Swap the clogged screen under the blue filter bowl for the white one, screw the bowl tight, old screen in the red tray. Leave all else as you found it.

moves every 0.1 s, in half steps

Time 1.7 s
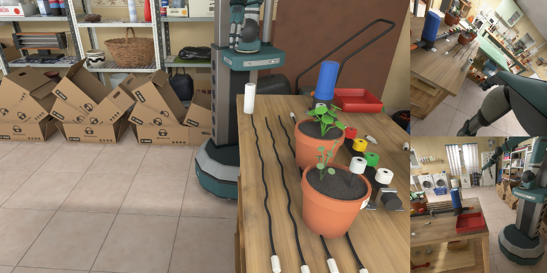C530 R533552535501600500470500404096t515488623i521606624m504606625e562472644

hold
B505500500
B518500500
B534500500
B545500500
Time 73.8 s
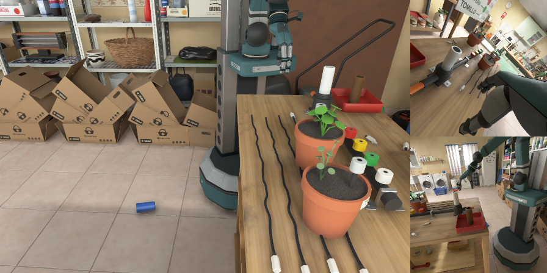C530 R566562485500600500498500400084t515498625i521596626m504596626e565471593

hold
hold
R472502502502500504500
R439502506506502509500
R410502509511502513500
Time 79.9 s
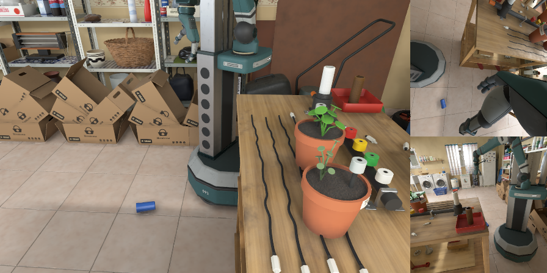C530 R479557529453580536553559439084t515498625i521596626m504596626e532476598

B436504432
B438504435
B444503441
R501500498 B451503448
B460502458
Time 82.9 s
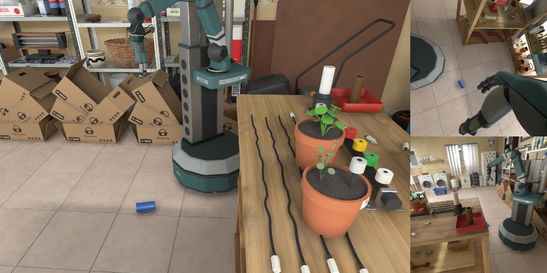C530 R421591584466581549531558425084t515498625i521596626m504596626e494508630

R502540501e502542501
R500542500e500542500
R500542500e500542500
R500544500e500542500
R500542500e500542500
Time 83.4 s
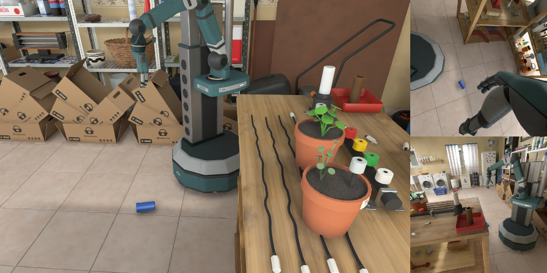C530 R421602584466581549531558425084t515498625i521596626m504596626e495519630

R500540500e500542500
R500542500e500542500
R501542498e500542500
R501540498e500542500
R500542500e500542500
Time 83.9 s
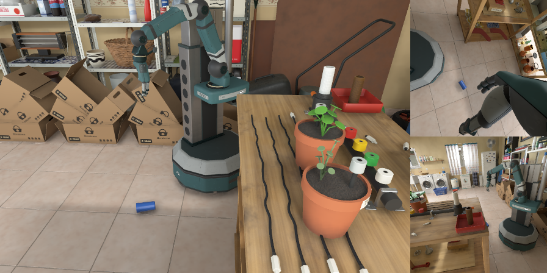C530 R421613584466581549531558425084t515498625i521596626m504596626e495531630

R500542500e500542500
R500544500e500542500
R500540500e500542500
R500540500e500542500
R500542500e500542500
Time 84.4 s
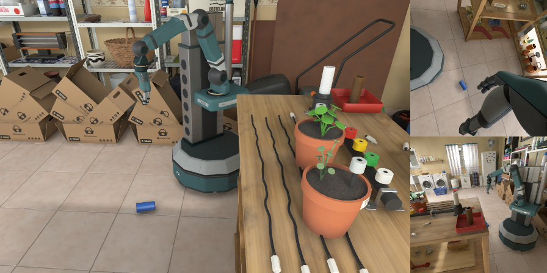C530 R421625584466581549531558425084t515498625i521596626m504596626e495542630

R500540500e500542500
R500542500e500542500
R500542500e500542500
R500542500e500542500
R500540500e500542500
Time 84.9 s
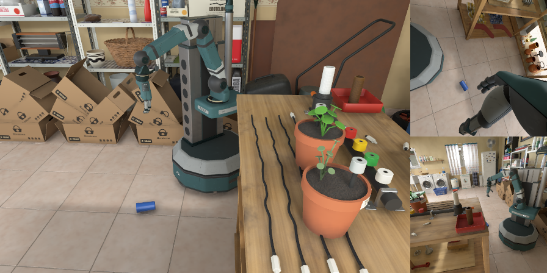C530 R421637584466581549531558425084t515498625i521596626m504596626e495554630

R500540500e500542500
R500542500e500542500
R500542500e500542500
R500542500e500542500
R500542500e500542500
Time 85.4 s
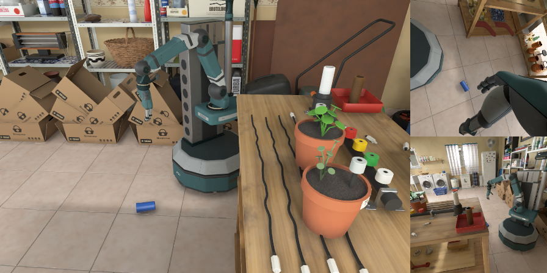C530 R421648584466581549531558425084t515498625i521596626m504596626e495565630

R500538500e502542501
R500532500e502542501
R500526500e502536501
R500520500e502524501
R500514500e500514500
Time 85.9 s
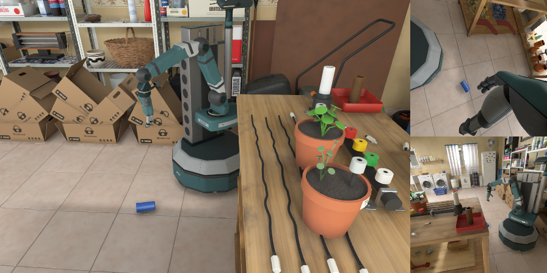C530 R421656584466581549531558425084t515498625i521596626m504596626e495575630

hold
hold
hold
hold
R498530496495502506500t500498500i500502500m500502500
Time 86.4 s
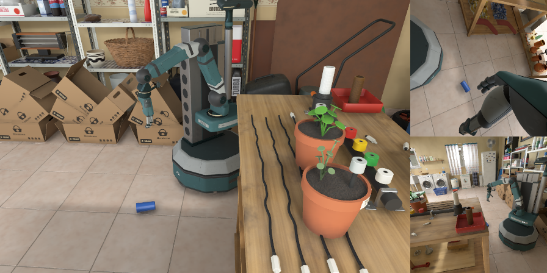C530 R421658584466581548531558425084t515498625i521596626m504596626e495576630

R497562490488504513500
R496592485483506520500
R494612481480506525500
R494626478476506527500
R496626478476506527500
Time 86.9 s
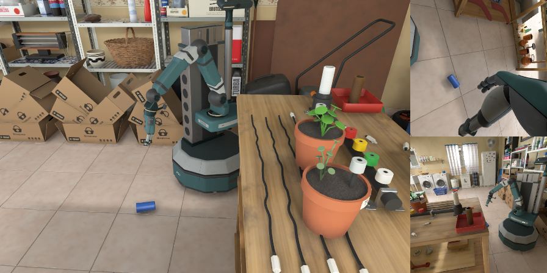C530 R418686579452580537515549414088t515496625i521598626m504598626e493577628

R496626478474506526500
R496626478473506527500
R498628476471506526500
R498628476472506525500
R498628476472504525500
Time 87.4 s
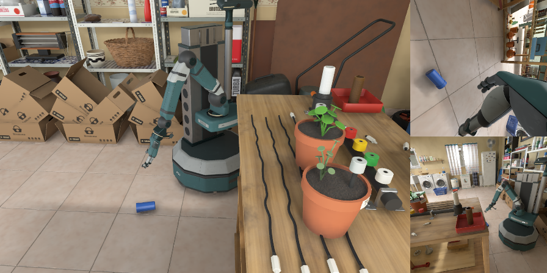C530 R415719573437574522500528404088t515496625i521598626m504598626e478589615

R496628478470504525500
R496628478471504523500
R497628480473504520500
R497628483477502518500
R501630486482500514500
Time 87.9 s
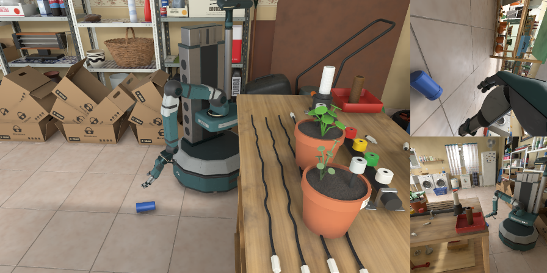C530 R413750568425566509493506400088t515496625i521598626m504598626e459623598

R503630490489500509500
R502626494494500505500
R502610497
R504586498
R504560498
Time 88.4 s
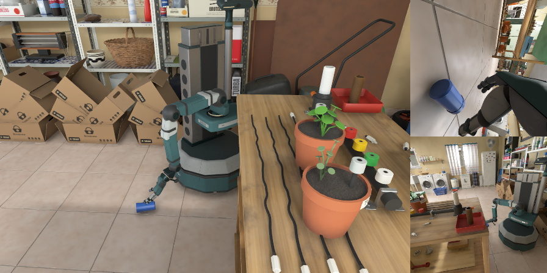C530 R413781567422563506493500400088t515496625i521598626m504598626e454655593

R504540498
R502518497
R501506498
hold
hold
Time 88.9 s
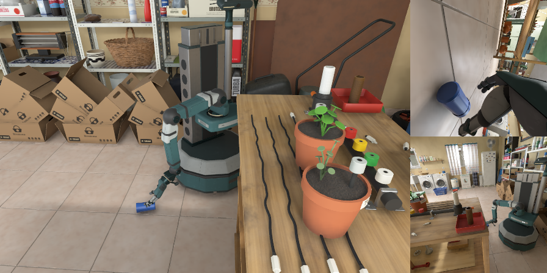C530 R413785567422563506493500400088t515496625i521598626m504598626e454661593

R494520498t500504500i500496500m500496500
R490542497
R494554498i500496500m500496500
R498554499i500499500m499500500
R501546498t500505500i500497500m500498499
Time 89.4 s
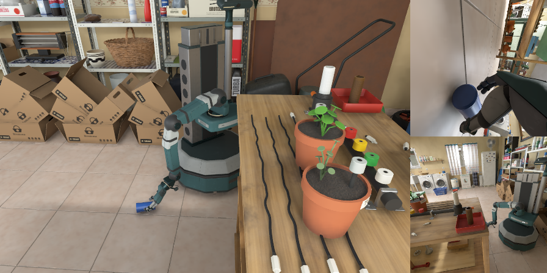C530 R411797566422563506493500400080t516500625i521594626m504594626e455671594

R501532498t499500500i500499500m500500499
R501518498t500504500i500497500m500498500
R500510500t500498500i500501500m500500501
R500506500
hold
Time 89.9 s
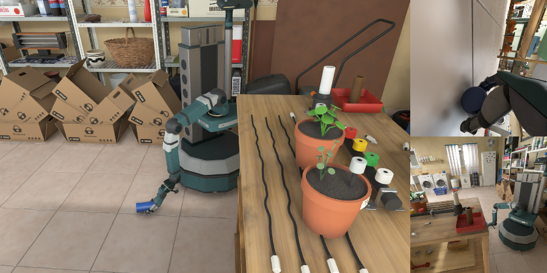C530 R412801566422563506493500400078t515501625i521593626m504593626e456677595

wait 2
Rt500510500i500489500m500489500
hold
Rt500509499i500490499m500488499
Rt500509499i500490499m500489499
Rt500509500i500495500m500500499
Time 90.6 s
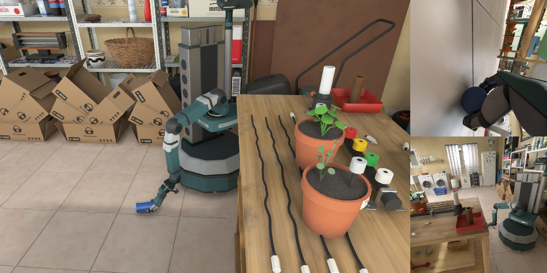C530 R412801566422563506493500400055t515511624i521581625m504580625e456677595

Rt500499500i500495500m500502500
Rt499500500i500500501m500498500
Rt500503500i500497500m500493500
Rt500509499i500496499m500494499
Rm500496499
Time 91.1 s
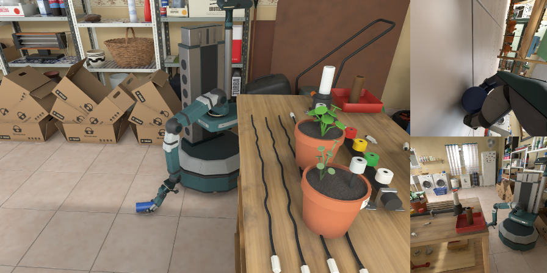C530 R412801566422563506493500400051t515512624i521576625m504579626e456677595

Rt500510499i500495499m500495499
Rm500494499
R500496500
R500490500
R500482500
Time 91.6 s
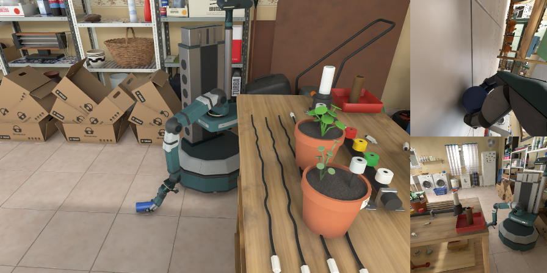C530 R412801566422563506493500400049t516513624i521575625m504579625e455676595

R500472500
R498460499
R500448500
R500434500
R499420502
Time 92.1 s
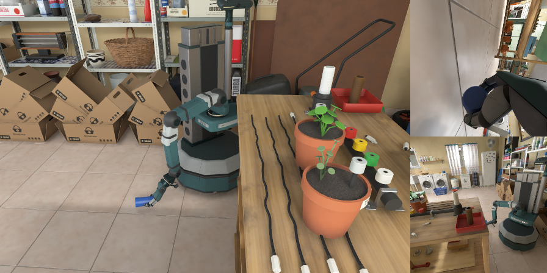C530 R412790566422563506493500400049t516513624i521575625m504579625e454663593

R497420500
R497434500
R499452502
R498466503
R498480503
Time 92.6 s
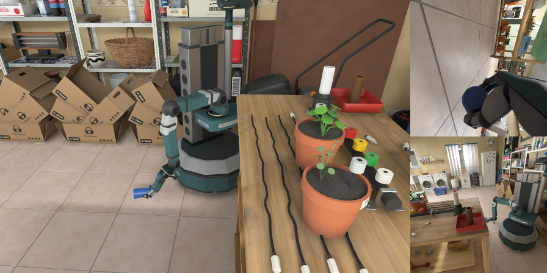C530 R412772566422563506493500400049t516513624i521575625m504579625e454647594

hold
hold
R500500500
hold
R500486500498502499500t498509499m501494499
R498460499495504496500
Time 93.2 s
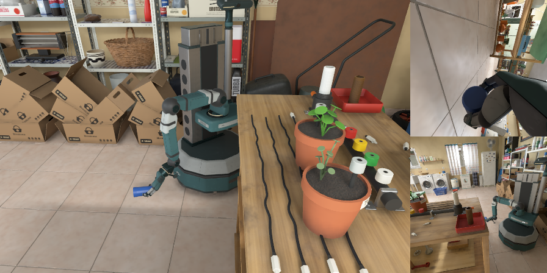C530 R412769566423563506492499400049t515513624i521575625m504579625e454645594

R498430499493506493500
R499406502489510487500
R499392502485516484500
R497386500481520479500
R496388502476524475500
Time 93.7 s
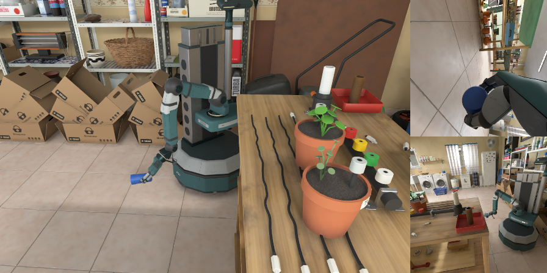C530 R412742566434575506478488403049t515513624i521575625m504579625e459620599

R496392505472528470500
R496396505471530469500
R498400503471532469500
R498402503471532469500
R496402505471532472500t501509499
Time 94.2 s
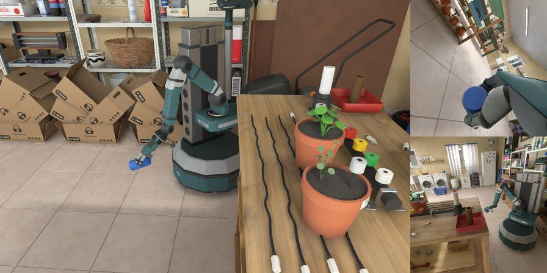C530 R413715567459591498446474420049t515513624i521575625m504579625e472594612

R496402505473532473500
R498404506471532472500
R498404506471532472500
R498406506473532473500
R498404506473534473500
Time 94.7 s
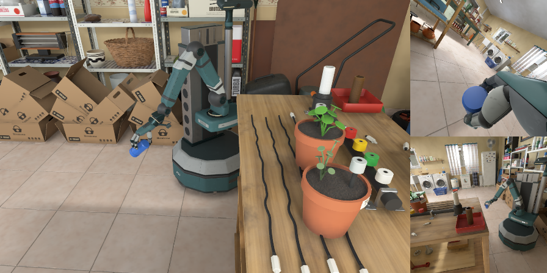C530 R413690567481596482418474448049t516513624i521575625m504579625e488579626

R498404506471534472500
R498406506473534473500
R498406506473534473500
R498404506472536475500
R500406507472536475500
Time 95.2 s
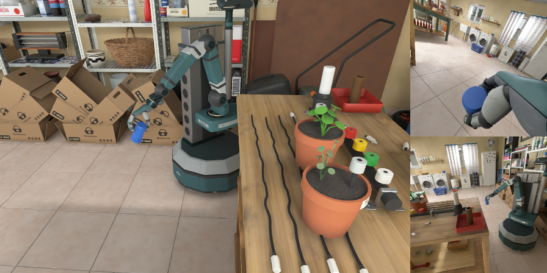C530 R414664568496591459402488484049t516513624i521575625m504579625e503572637

R500406507472536475500
R500404507473536476500
R501406506473536476500
R501406506473536476500
R501414506476532478500
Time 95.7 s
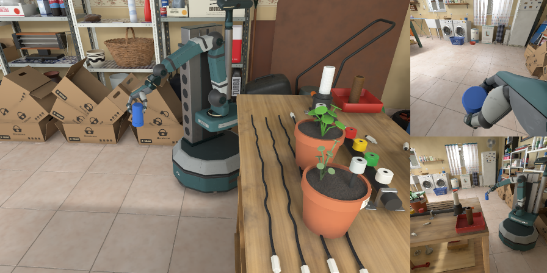C530 R414637569498578438402512518049t516513624i521575625m504579625e514570645

R502430504481526482500
R502448501486520485500
R502464501490514490500
R502480501494508495500
R500492500
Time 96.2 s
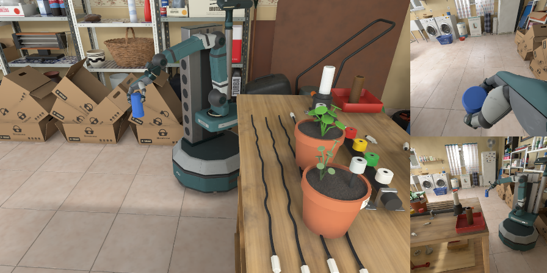C530 R415627569496571430408524530049t516513624i521575625m504579625e518570647

hold
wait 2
R500498500
R500494500
R500486500e500486500
R500480500e500476500
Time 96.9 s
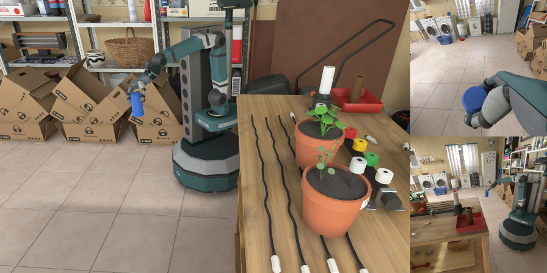C530 R414626569496571430408524529049t516513624i521575625m504579625e518569647

R500474500e500470500
R500470500e500468500
R500462500e500462500
R500456500e500458500
R500450500e502458501
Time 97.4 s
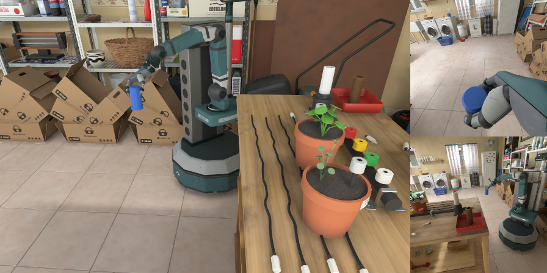C530 R414616569496572430408524529049t516513624i521575625m504579625e518560647

R502448501e502458501
R502452501e502458501
R500456500e500458500
R500458500e498458499
R500456500e500458500
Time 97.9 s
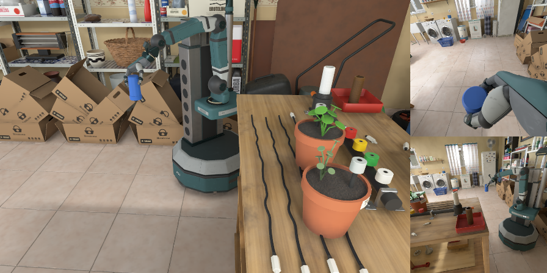C530 R415603569496572430408524529049t516513624i521575625m504579625e518548647

R500460500e498458499
R500460500e498458499
R500458500e500458500
R500458500e500458500
R500458500e500458500
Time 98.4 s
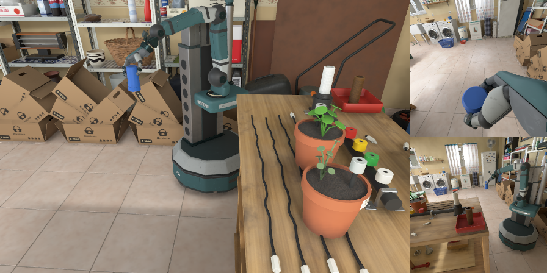C530 R414591569496572430408524529049t516513624i521575625m504579625e518537647

R500458500e500458500
R500456500e500458500
R500458500e500458500
R500460500e500458500
R500458500e500458500
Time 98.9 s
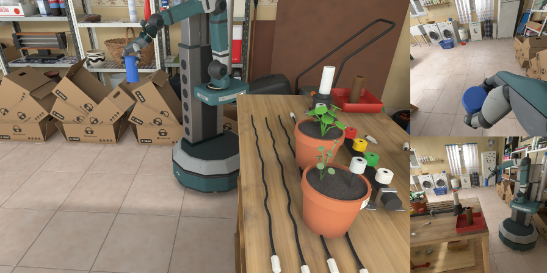C530 R414580569496572430408524529049t516513624i521575625m504579625e518525647

R500456500e500458500
R500458500e500458500
R500458500e500458500
R500458500e500458500
R500456500e500458500
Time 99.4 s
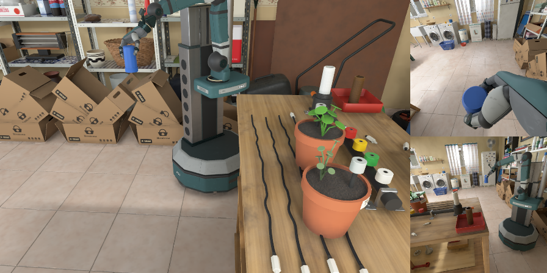C530 R414568569496572430408524529049t516513624i521575625m504579625e518514647

R500458500e500458500
R500458500e500458500
R500458500e500458500
R500458500e500458500
R500458500e500458500
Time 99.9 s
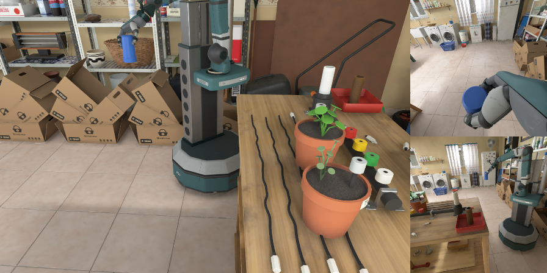C530 R414558569496572430408524529049t516513624i521575625m504579625e518502647

R500458500t499509499i500497500e500458500
R500458500e500458500
R500458500e500458500
R500458500e500458500
R500458500e500458500
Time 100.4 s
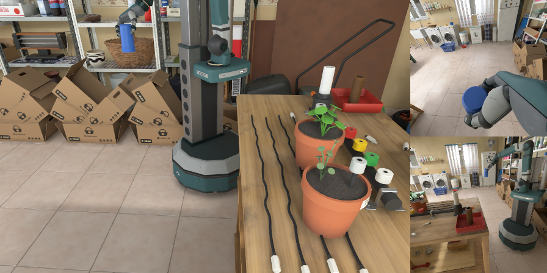C530 R414547569496572430408524529049t515513624i522575625m504579625e518491647

R502458501e500458500
R502456501e500458500
R500458500e500458500
R500458500e498458499
R500460500e498458499
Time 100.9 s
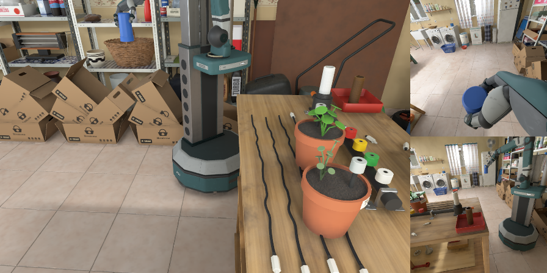C530 R414535569496572430408524530049t515513624i522575625m504579625e518479647

R500464500e498458499
R500472500e498462499
R500478500e498472499
R500484500e500484500
R500490500e500492500
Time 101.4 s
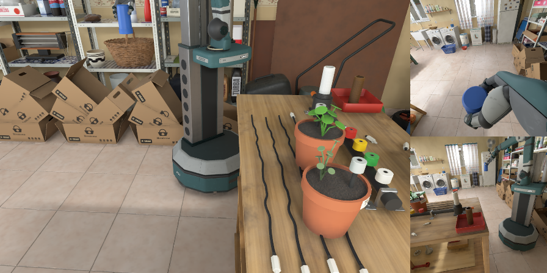C530 R414527569496572430408524530049t515513624i522575625m504579625e518471647

hold
hold
hold
B503500500
B511500500
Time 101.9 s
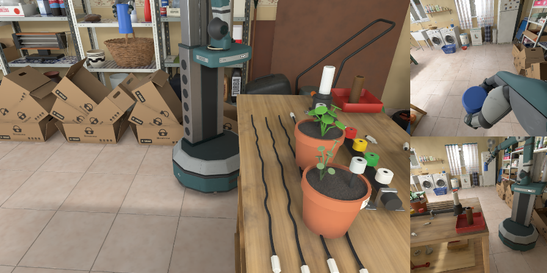C530 R415527569496571430408524529049t515513624i522575625m504579625e518470647

B524500500
B537500500
B548500499
B556500499
Rt501509500 B560500499
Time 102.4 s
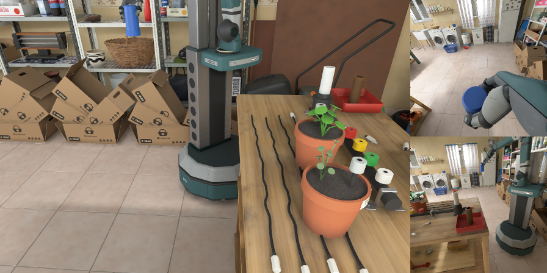C530 R428527549496572430408524530049t515513624i522575625m504579625e530470630

B562500499
B560500499
B556500500
B548500500
B538500500
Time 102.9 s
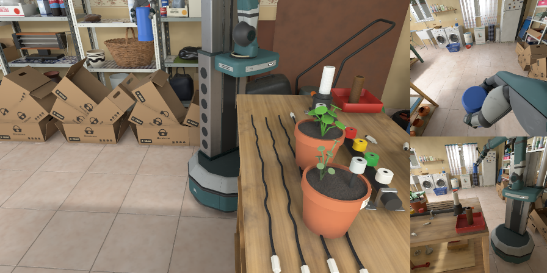C530 R444527526496572430408524530049t516513625i522575625m504579625e547470604

B525500500
B512500500
hold
hold
hold
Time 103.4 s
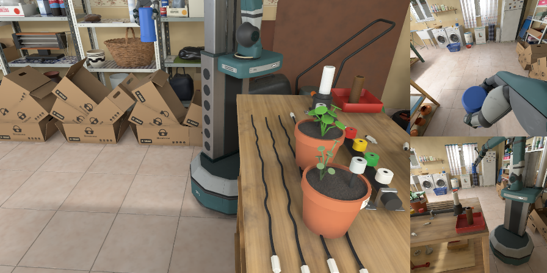C530 R448527521496572430408524530049t516513625i522575625m504579625e551470599

hold
R517500480500494500500
R535502459500488500500
R553502440500482500500
R568502426500478500500
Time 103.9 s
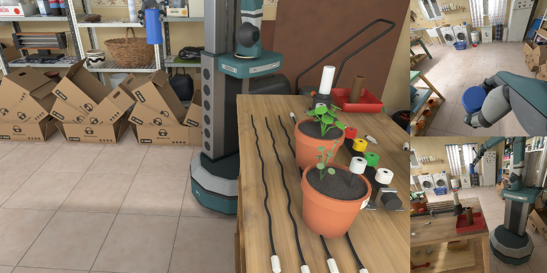C530 R456527511503572430405524520049t516513625i522575625m504579625e552470599

R577502420500476500500
R583502419500476500500
R588502423498474499500
R593502426498474499500
R596502431498474499500
